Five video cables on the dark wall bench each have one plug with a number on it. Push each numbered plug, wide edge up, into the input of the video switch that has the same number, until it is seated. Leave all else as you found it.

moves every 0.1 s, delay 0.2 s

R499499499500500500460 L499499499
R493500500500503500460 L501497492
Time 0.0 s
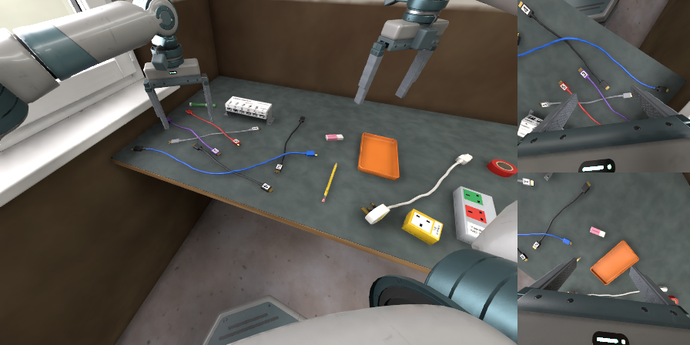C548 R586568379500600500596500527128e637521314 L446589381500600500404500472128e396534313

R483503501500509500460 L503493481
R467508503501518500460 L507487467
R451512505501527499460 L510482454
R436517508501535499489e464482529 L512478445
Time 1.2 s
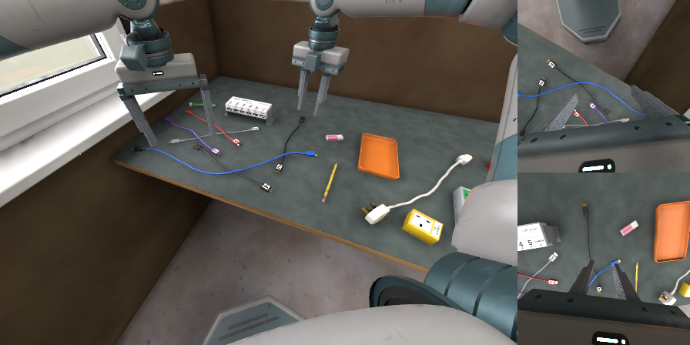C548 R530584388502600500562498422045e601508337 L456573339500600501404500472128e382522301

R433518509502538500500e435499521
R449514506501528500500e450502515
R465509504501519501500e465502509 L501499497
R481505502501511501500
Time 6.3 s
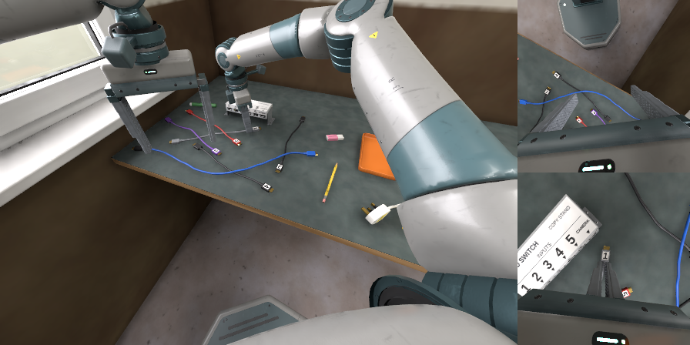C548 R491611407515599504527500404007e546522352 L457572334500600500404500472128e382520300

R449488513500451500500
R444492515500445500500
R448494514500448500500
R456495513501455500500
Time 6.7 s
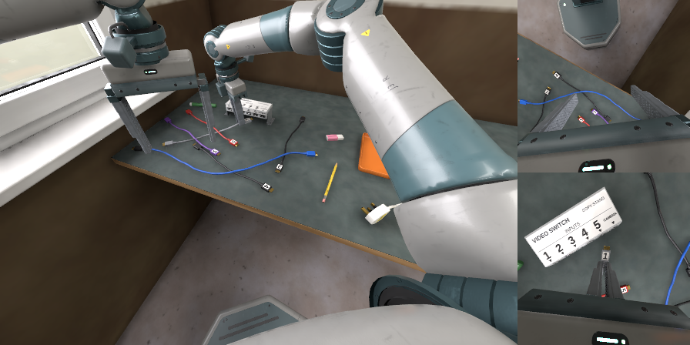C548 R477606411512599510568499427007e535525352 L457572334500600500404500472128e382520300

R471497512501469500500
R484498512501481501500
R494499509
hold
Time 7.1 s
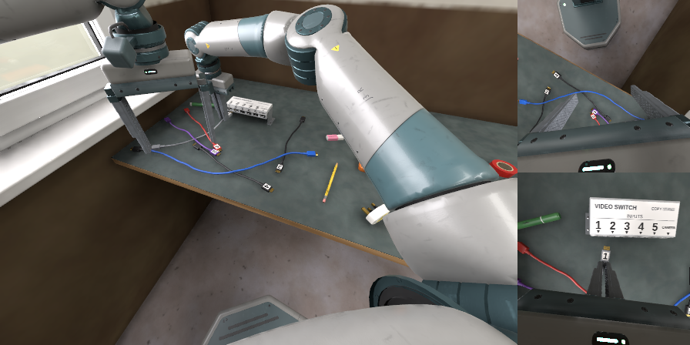C548 R465605415507599514592499460007e526530351 L458572334500600500404500472128e382520300

R501499501
R501498499500499500500 L501499499
hold
hold
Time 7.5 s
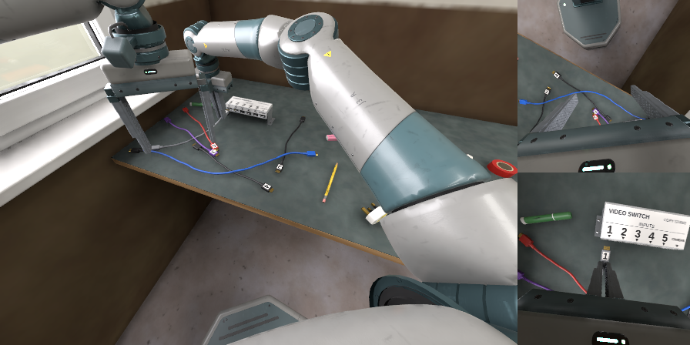C548 R465605417506599514593500463007e525531351 L458572334500600500404500472128e382520300

hold
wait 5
R502499498
hold
hold
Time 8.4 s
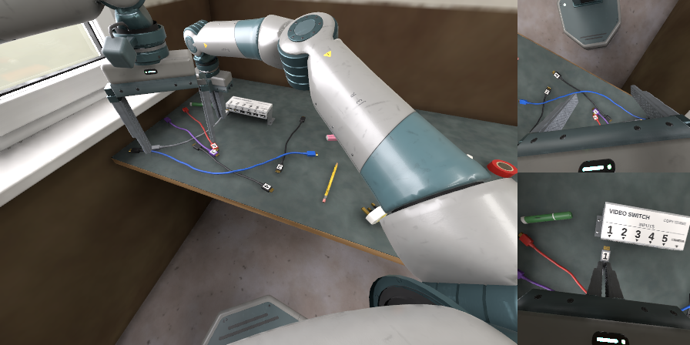C548 R465605417506599514593500463007e525531351 L458572334500600500404500472128e382520300

R501499499
hold
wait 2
R503499503499500500500
R505499507497500501500
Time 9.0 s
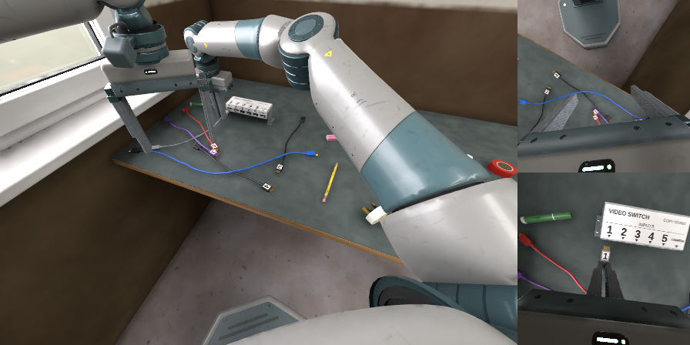C548 R465605417506599514593500463007e525531351 L458572334500600500404500472128e382520300

R505500508
R504500507
R504500505
R504500504
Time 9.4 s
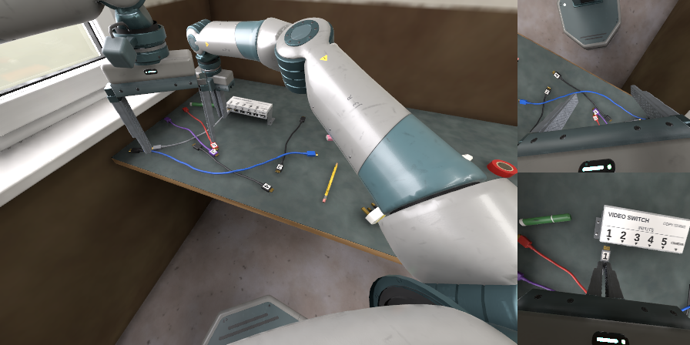C548 R466605419505599511593499463007e523534350 L458572334500600500404500472128e382520300

R504500503
R504499502
R503498502
R502498503
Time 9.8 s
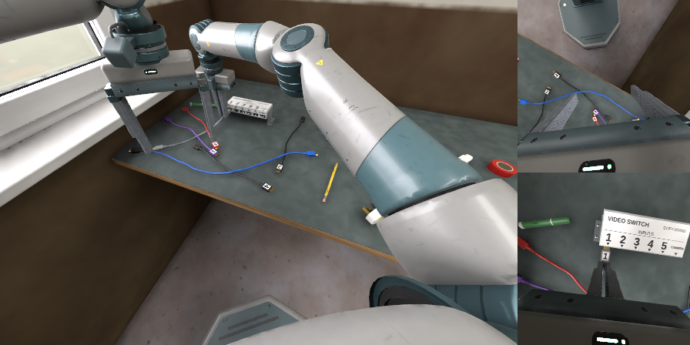C548 R466606420505599511593499463007e522535350 L458572334500600500404500472128e382520300

hold
R503498502
hold
hold
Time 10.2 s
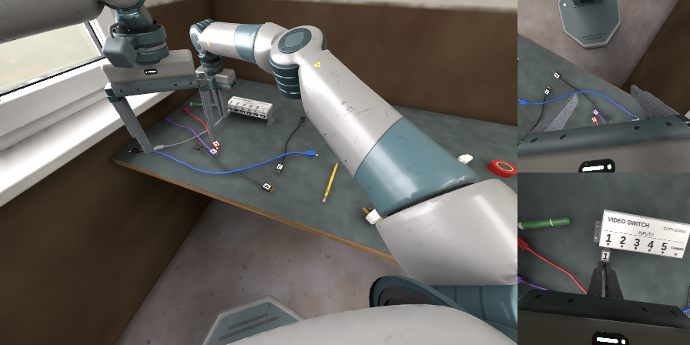C548 R467606421505599510593499463007e521536350 L458572334500600500404500473128e382520300

hold
R503499503503500502500
R503500502503500504500
R504499502502500502500
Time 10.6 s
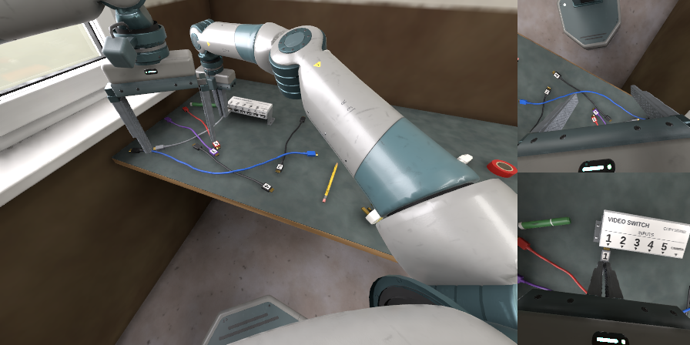C548 R467606421505599511593500463007e522535351 L458572334500600500404500473128e382520300

R505498502500500498500
R504498503499500494500
R503498503499501493500
R503498504501500497500
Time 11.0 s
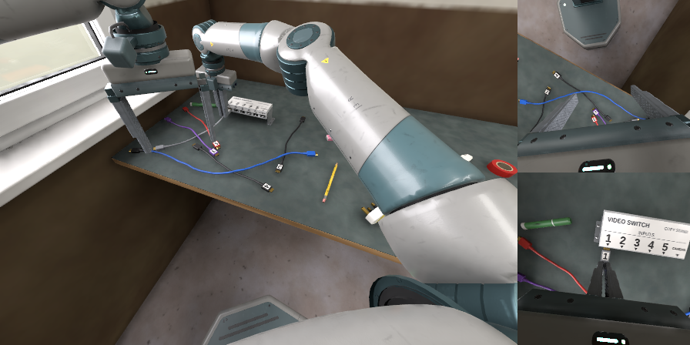C548 R467606421503599511593501463006e521536351 L458572334500600500404500473128e382520300

R503499503503500502500
hold
R504499502
hold
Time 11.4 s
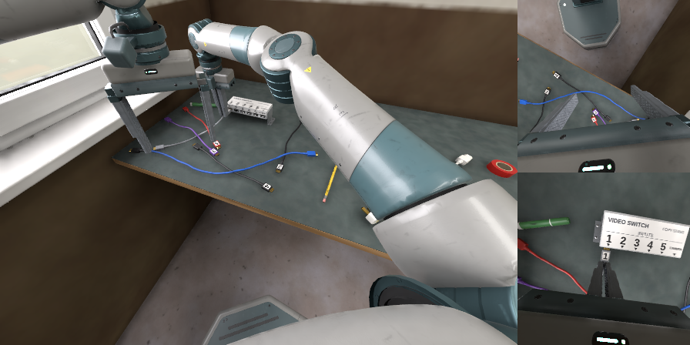C548 R467606421506599510593498463006e520536350 L458572334500600500404500473128e382520300

hold
hold
hold
R502499498
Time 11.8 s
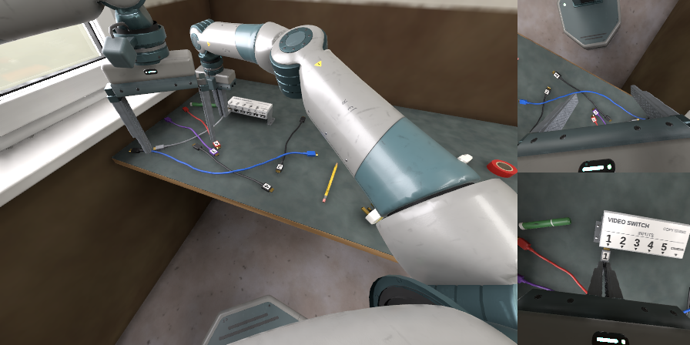C548 R467606421505599511593500463006e522535351 L458572334500600500404500472128e382520300

R500499494500500500500
R498499489
R497499485
R496499484
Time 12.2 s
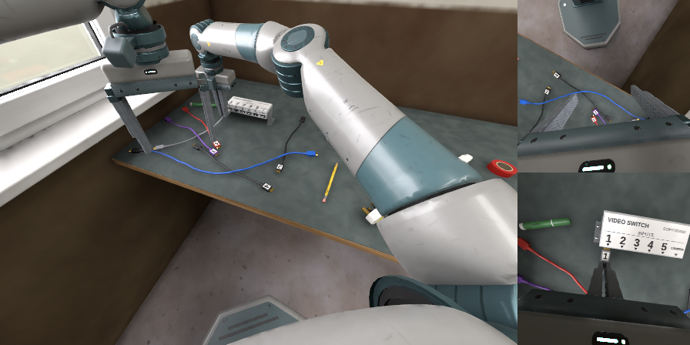C548 R466606421505599512593500463006e523534350 L458572334500600500404500472128e382520300

hold
hold
hold
hold
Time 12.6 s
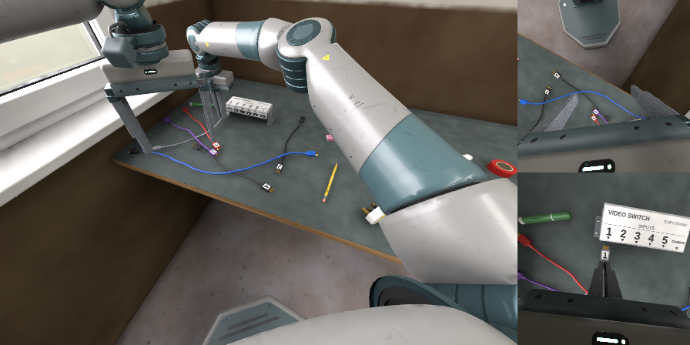C548 R465605417505599511593500463005e524533351 L458571334500600500404500472128e382520300

hold
hold
hold
R505501495500509500500e499499499
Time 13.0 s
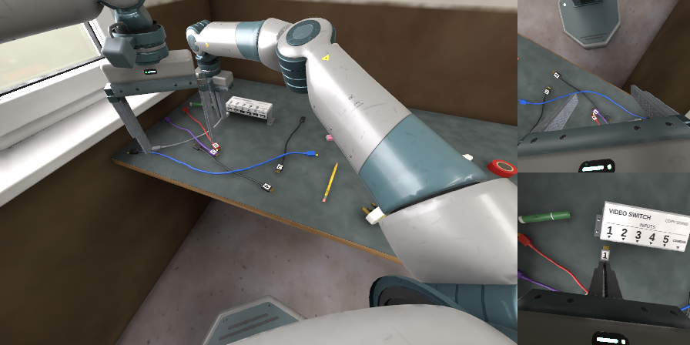C548 R465606417505599511593500463005e524533351 L458572334500600500404500472128e382520300

R509503490501518500500e503494501
R513506485501529499500
R515508482501535499500
R515511483501534500500
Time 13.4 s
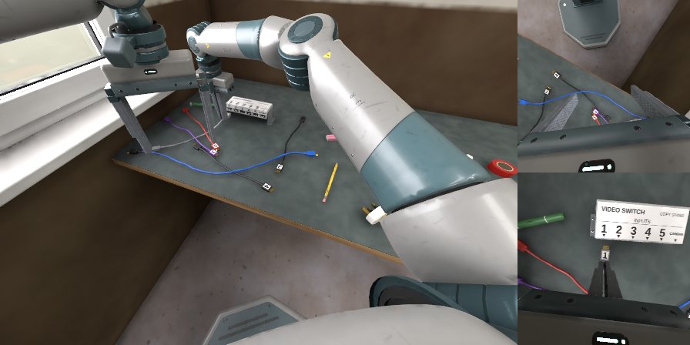C548 R467607415507599511586500449005e526530351 L458571334500600500404500472128e382520300

R512511486500528500500
R508512490500518500500
R504512494
R502509497
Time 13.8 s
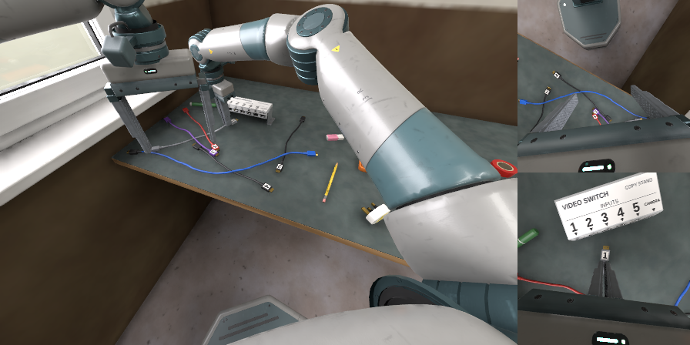C548 R471611410511599508563500423005e529529351 L458571334500600500404500472128e382520300

hold
hold
hold
R501499499501500500535
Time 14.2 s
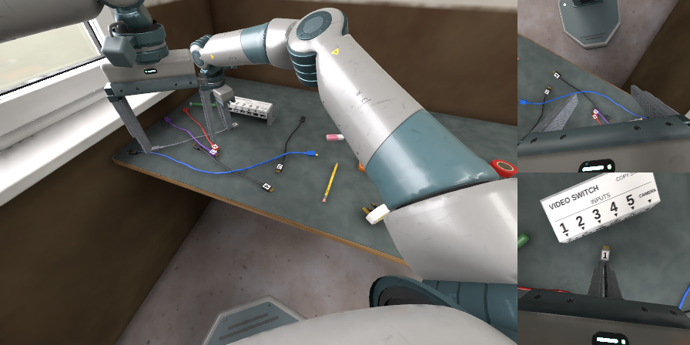C548 R471613410511599508562500422005e529530352 L458571334500600500404500472128e382520300

hold
R501499499
R501499499500500500500
hold
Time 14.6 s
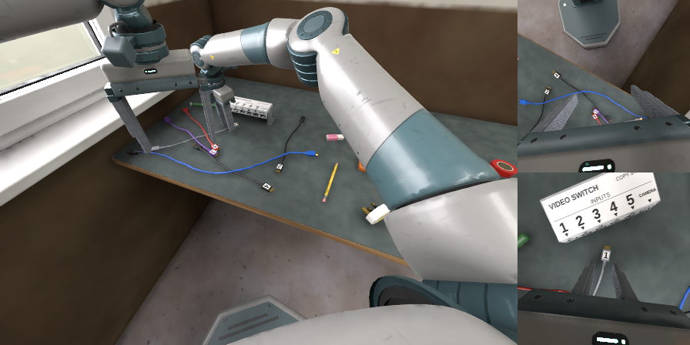C548 R471613410511599509562500422040e530530352 L458571334500600500404500472128e382520300

hold
hold
R504500501501502498490
R508501504502503497500
R510502506503504496500
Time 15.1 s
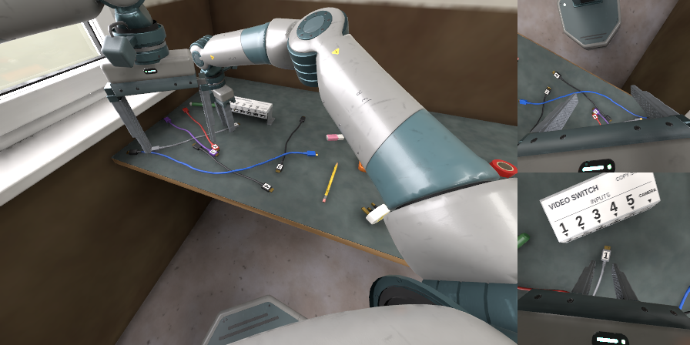C548 R471613410512599509562500421029e529530352 L458571334500600500404500472128e382520300

R510502506504504496500
R507501504503503497500
hold
R502499500
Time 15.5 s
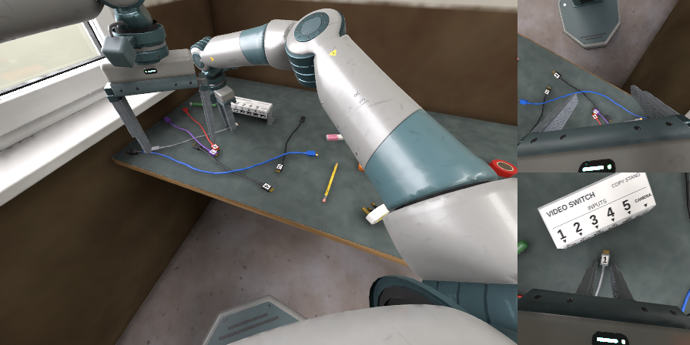C548 R474614412516598511559500419030e528530351 L458571334500600500404500472128e382520300

hold
hold
R501499499500500500470
hold
hold
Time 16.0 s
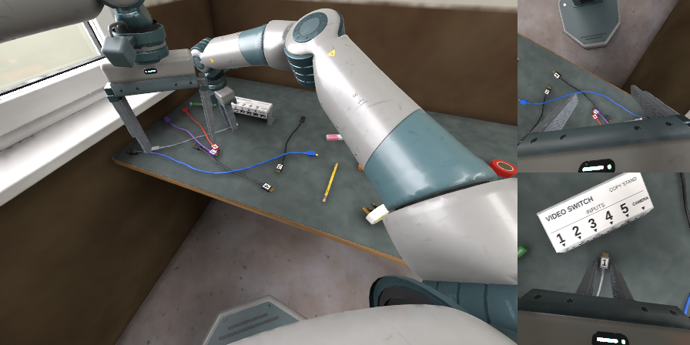C548 R475614413517598512558500418030e528530351 L458571334500600500404500472128e382520300

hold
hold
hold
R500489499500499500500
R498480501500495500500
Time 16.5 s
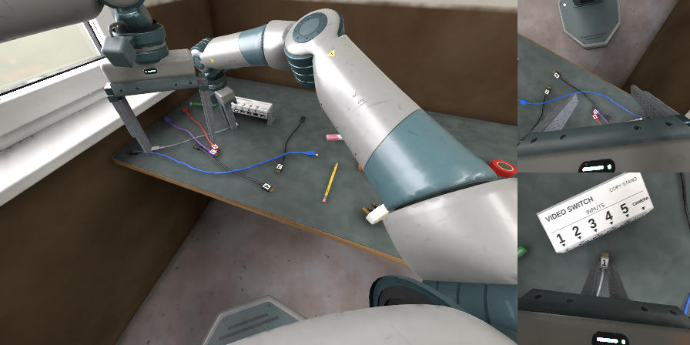C548 R475614413517598512558500418019e528530351 L458571334500600500404500472128e382520300

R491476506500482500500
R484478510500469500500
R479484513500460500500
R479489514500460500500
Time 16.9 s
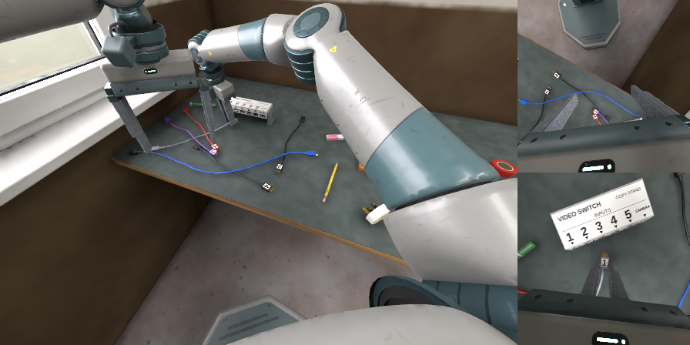C548 R471607415514598515574500433020e527528351 L458571334500600500404500472128e382520300

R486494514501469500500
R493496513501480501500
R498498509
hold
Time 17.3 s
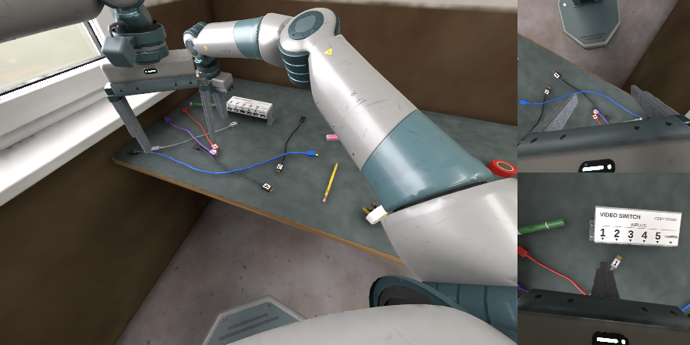C548 R467605420508598519592500461000e525530350 L458571334500600500404500472128e382520300

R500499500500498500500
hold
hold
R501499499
